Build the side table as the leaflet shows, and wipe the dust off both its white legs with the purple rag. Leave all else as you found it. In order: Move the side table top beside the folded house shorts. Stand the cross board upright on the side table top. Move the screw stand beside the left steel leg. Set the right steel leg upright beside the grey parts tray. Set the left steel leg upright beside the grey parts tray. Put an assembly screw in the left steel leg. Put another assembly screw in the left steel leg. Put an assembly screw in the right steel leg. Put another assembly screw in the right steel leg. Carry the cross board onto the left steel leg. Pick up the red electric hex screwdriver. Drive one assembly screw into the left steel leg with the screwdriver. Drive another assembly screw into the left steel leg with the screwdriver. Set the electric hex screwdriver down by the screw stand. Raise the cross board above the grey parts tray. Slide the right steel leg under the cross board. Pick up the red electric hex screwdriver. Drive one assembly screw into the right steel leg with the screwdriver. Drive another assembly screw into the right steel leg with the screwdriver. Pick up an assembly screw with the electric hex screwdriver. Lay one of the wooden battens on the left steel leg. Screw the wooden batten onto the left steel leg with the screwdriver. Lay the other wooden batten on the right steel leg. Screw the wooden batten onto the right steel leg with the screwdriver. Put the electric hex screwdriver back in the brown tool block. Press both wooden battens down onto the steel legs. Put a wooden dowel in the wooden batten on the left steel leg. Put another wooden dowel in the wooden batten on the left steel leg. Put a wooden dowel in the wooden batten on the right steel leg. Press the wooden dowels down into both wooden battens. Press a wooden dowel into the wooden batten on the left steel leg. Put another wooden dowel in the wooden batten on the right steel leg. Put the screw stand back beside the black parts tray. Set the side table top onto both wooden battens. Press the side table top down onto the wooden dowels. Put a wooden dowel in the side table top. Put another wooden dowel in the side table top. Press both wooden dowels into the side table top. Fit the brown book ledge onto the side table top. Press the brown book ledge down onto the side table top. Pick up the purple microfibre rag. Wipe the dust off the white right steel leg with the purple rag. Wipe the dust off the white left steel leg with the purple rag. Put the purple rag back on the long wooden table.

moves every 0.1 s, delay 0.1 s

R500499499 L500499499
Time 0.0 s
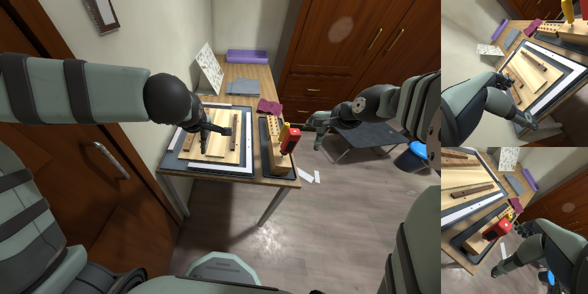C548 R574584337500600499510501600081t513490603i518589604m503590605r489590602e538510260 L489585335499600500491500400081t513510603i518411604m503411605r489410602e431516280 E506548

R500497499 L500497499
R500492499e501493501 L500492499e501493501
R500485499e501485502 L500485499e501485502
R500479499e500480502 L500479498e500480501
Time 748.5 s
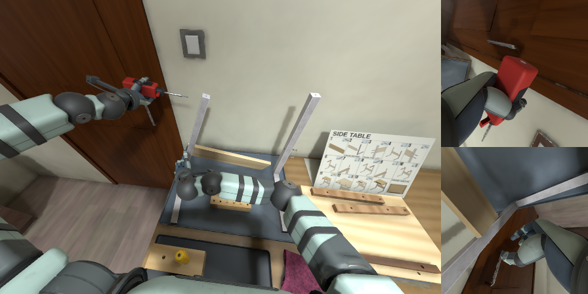C548 R463622347481486597464593506019t512517604i512561605m505537562r491533555e550607297 L435563386535468588520411459009t517474601i518449604m504455601r490447601e392543273 E506548

Rt500488502i501515502m499505521r500499513
Rt500479500i503521500m497525537r499509534
Rt501477498i503520497m499545535r498542544
Rt501483497i502513497m501543521r498556532
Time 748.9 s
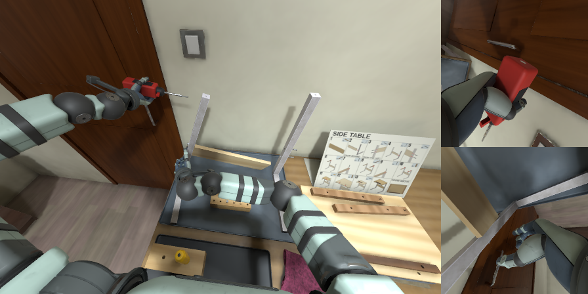C548 R463621347481486597464593506050t512502606i515580607m505549593r491535581e550607297 L435563386535468588520411459009t517474601i518449604m504455601r490447601e392543274 E506548

Ri503507498m499530505r500540513
Ri502504499m500514500r500519499
Rr500509498
hold
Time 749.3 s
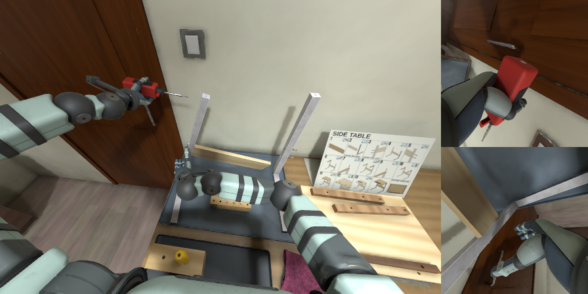C548 R463621347481486597464593506081t513490603i517589604m504588605r490585603e550607297 L435563386535468588520411459009t517474601i518449604m504455601r490447601e392543274 E506548

hold
Rr500501500
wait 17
R503498498501499499500t500506501i500499500m500499500r500499500 L500501497
R505497498503497496500t500510502i500496501m500496500r500495500 L497506495500500501500
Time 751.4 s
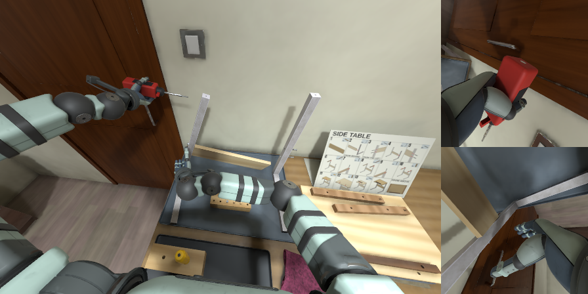C548 R463621347480486597464593506081t513489603i517589604m504589605r490590602e550607297 L435563386535468588520411459009t517474601i518449604m504455601r490447601e392543274 E506548

R510495499506494491500t500512501i500493501m500492500r500492500 L491516491500500503500
R514493499509491486500t499512501i500491501m500490500r500490500 L485526488500500504500t504465482m500503498r500505499
R517491498511489483500t499507500i500490500m500489500r500490500 L482532485501500504500
R519490498511488482500t500505500i500490500m500489500r500489500 L481535484501500505500
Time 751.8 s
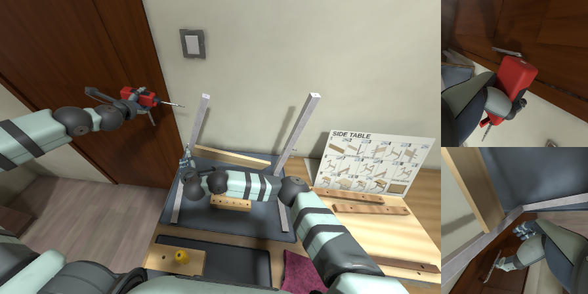C548 R467619346467480592478597513064t513503605i517580606m504580605r490580602e555604299 L430572383536469588524412459009t517474601i518449604m504455601r490447601e388548271 E506548

R519490499512487481500t500504500i500496500m500495500r500496500e524473507 L481536484500500505500
R519489499512487481500i500496500m500496500r500496500e523467507 L482536484500500505500
R520489499512487482500t500505500i500498500m500499500e523465503 L485536485501500504500
R519490499512488482500t501514499i500493500m500497500 L490537488501500503500
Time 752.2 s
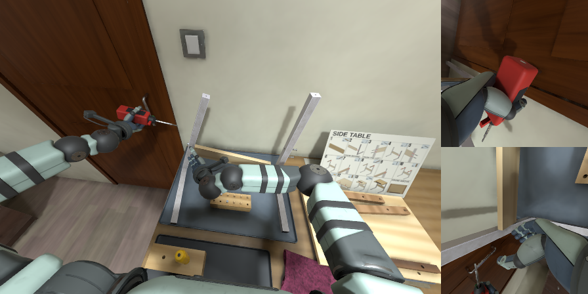C548 R475614346441477578504595531050t513509605i517572605m504572605r490572602e569589302 L421591376539471587530414458009t517474601i518449604m503455600r490447601e380564263 E506548

R518490501513489482500t500499500i500499500m499499500 L499537492500500502500
R516491503514489482500t500496500 L505533495m500502500
R515492504515489482500 L506523497
R514492503516489482500 L505512498
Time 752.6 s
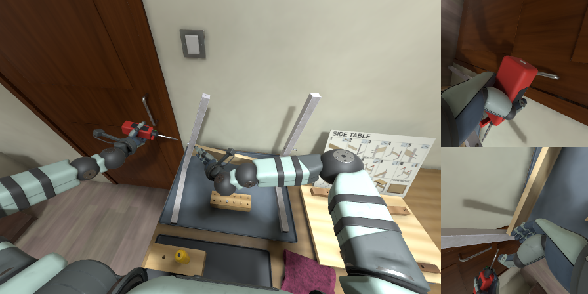C548 R481611347423481561522582553048t513509605i517570605m503570605r490572602e576573302 L421606374539472587532415458009t517474601i518449604m503455601r490447601e380567266 E506548

R513491503516490483500 L503503498
R513491503516490483500
R513492503516490482500
R512494504516490482500
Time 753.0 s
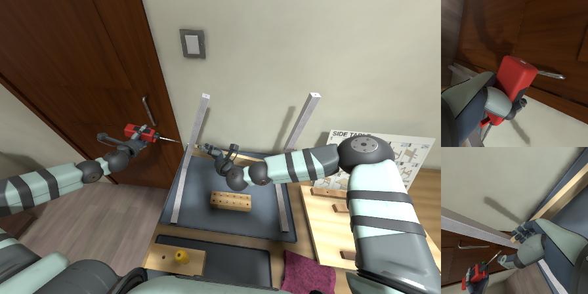C548 R486608348411490545531560574049t513509605i517571605m503570605r490572602e578560299 L422607374539471587532415458009t517474601i518449604m503454601r490447601e381566267 E506548

R511500506515489482500e503490496
R509505507515489482500
R507510508515489482500
R505514508514489481500
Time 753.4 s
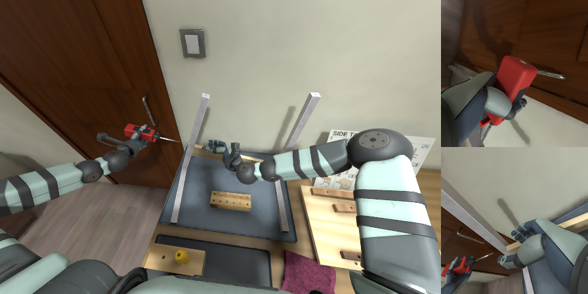C548 R489610351405507529530532590049t513509605i517571605m503570605r490572602e578556298 L422607374539471587532415458009t517474601i518449604m503454601r490447601e381566267 E506548

R504516508514489481500
R504516508514489481500
R504516508514490482500
R503516508514490482500
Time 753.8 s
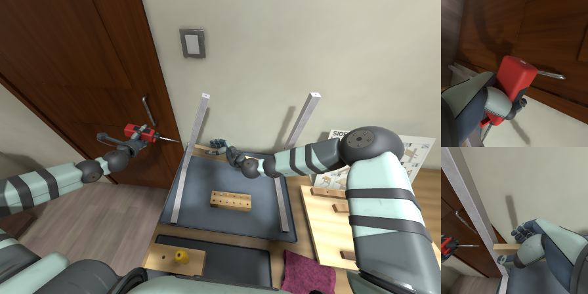C548 R491618354405527518521508597049t513509605i517571605m503570605r490572602e575556299 L422607374539471587532415458009t517474601i518449604m503454601r490447601e381566267 E506548

R501516507512491483500
R498514506510492486500
R492512503507495491500
R487511501503498496500
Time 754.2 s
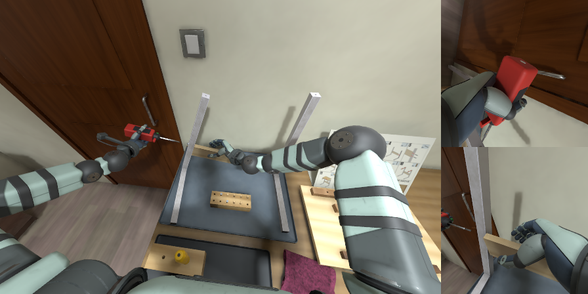C548 R489626358412546512507487599049t513509605i517571605m503570605r490572602e568558301 L422607373539471587532415458009t517474601i518449604m503454601r490447601e381566267 E506548

R485509500501499499500
R485507499 Lt504465482m500503498
R490505499
R495503499
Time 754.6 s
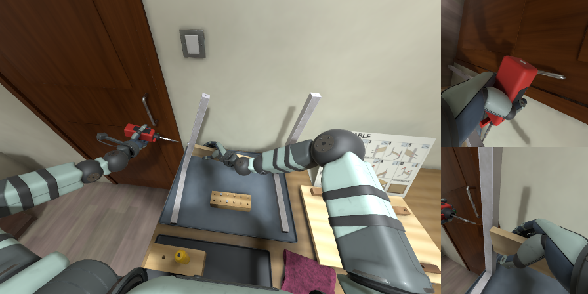C548 R483630358412547512505486599049t513509605i517571605m503570605r490572602e563562303 L422607373539471587532415458009t517474601i518449604m503455601r490447601e381566267 E506548

hold
hold
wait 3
L501498498500499501500
hold
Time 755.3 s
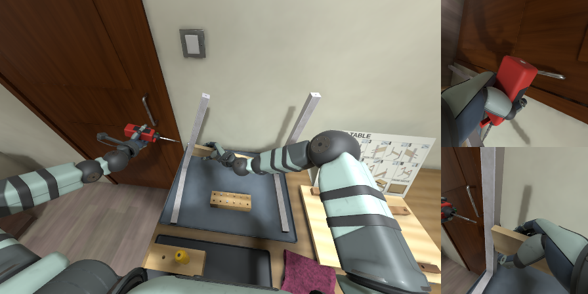C548 R483630358412547512506486599049t513509605i517571605m503570605r490572602e563562303 L422607373539471587532415458009t517474601i518449604m503455600r490447601e381566267 E506548

hold
hold
R500499498
R499499499
R496499499
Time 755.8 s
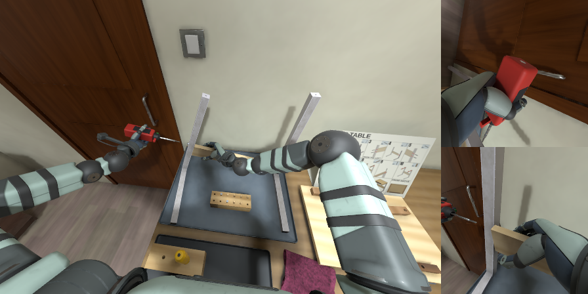C548 R483630358412547512506486599049t513509605i517571605m503570605r490572602e563562303 L422607373539472588533415458009t517474601i518449604m503455600r490447601e381566267 E506548

R494500499
R493499499
R493499500
R494498499
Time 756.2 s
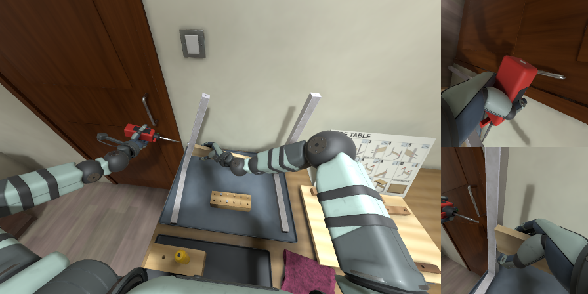C548 R479630359412547512506486599049t513509605i517571605m503570605r490572602e560563303 L422607373539472588533415458009t517474601i518449604m503455600r490447601e381566267 E506548

R496498498 L501498499
R496497499
R496497499
R496497499
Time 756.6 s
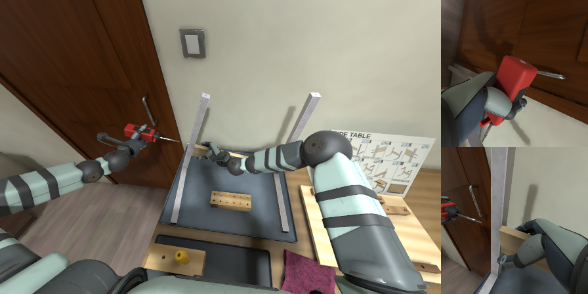C548 R477630359412547512506486599049t513509605i517571605m503570605r490572602e559563303 L422606373539472588533415458009t517474601i518449604m503455600r490447601e381566267 E506548

R496497498
R496497498
R497497498
R497497499
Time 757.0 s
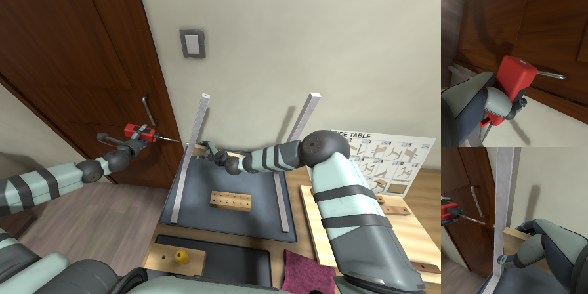C548 R475629359412547512506486599049t513509605i517571605m503570605r490572602e558562303 L422607373539472588533415458009t517474601i518449604m503455600r490447601e381566267 E506548

R497498499i501499500
R498498499
hold
R500498498 Lm500501499r500506498
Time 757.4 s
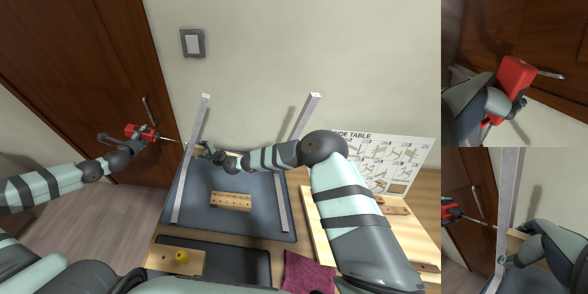C548 R474628359412547512506486599049t513509605i518571605m503570605r490572602e557562303 L422607373539472588533415458009t517474601i518449604m503455600r490447601e381566267 E506548

hold
hold
hold
hold
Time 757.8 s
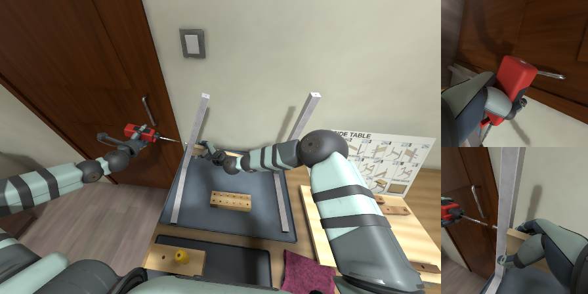C548 R474628359412547512506486599049t513508605i517571605m503570605r490572602e557562303 L422607373539472588533415458009t517474601i518449604m503455600r489447601e381566267 E506548

hold
hold
hold
hold
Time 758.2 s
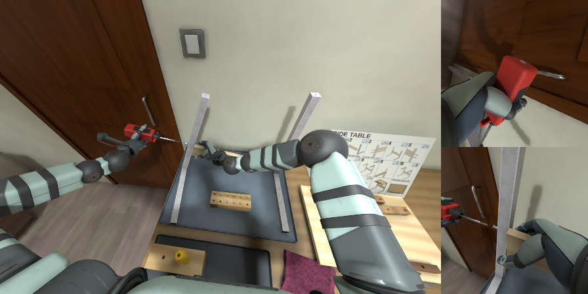C548 R474628359412547512506486599049t513508605i517571605m503570605r490572602e557562303 L422607373539472588533415458009t517474601i518449604m503455600r489447601e381566267 E506548

R499498499 L502499498
L504500498500500499500
R498498498 L505500498
L505500498
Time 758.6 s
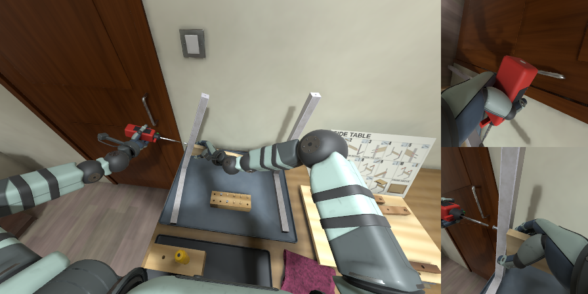C548 R473628359412547512506486599049t513508605i517571605m503570605r490572602e557562303 L422607373539471588532415458009t517474601i518449604m503455600r489447601e381566267 E506548

R499498498
hold
Ri502499500 L501498498
hold
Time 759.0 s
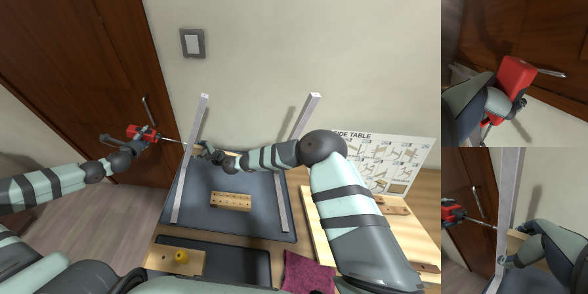C548 R473628359412547512506486599050t513508605i517571605m503570605r490572602e556562303 L423607373538471588532415458009t517474601i518449604m503455600r489447601e381566268 E506548

hold
Ri501498500
hold
hold
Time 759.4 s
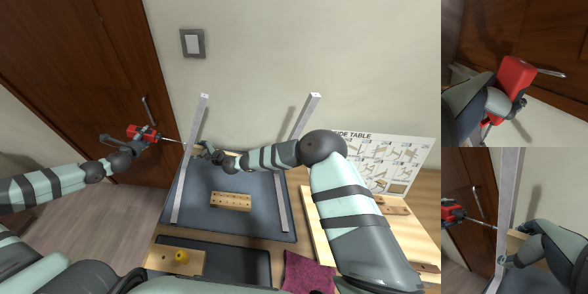C548 R473628358412547512506486599050t513508605i518571605m503570605r490572602e556562303 L423607373538471588532415458009t517474601i518449604m503455600r489447601e381566268 E506548

hold
hold
hold
Ri501497500
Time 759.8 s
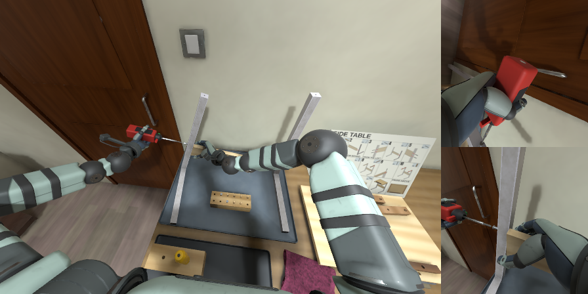C548 R473628358412547512506486599050t513508605i518571605m503570605r490572602e556562303 L423607373538471588532415458009t517474601i518449604m503455600r489447601e381566268 E506548

hold
hold
Lt503465482m500501501
hold
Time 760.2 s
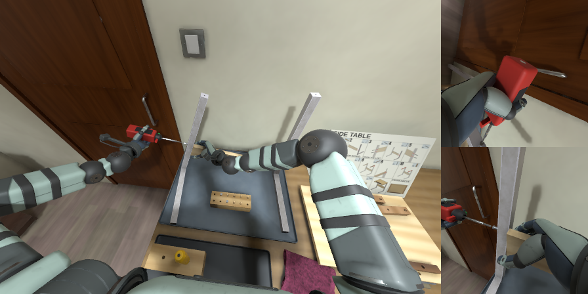C548 R473628359412547512506486599050t513508605i518571605m503570605r490572602e556562303 L423607373538471588532415458009t517474601i518449604m503455600r489447601e381566268 E506548

hold
Lm501503499
L502498498
L503499498
